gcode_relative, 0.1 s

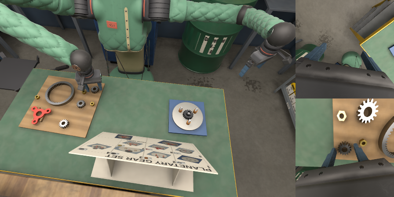R 578 -85 31, 0 0 -100, 19 -98 0, 55. L 494 704 129, 0 0 -100, 50 -87 0, 110. Camera 1044 203 746, -50 -1 -86, -4 100 2

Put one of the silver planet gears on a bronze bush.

T1 G91 G1 X-0.1 Y0.3 Z-1.2
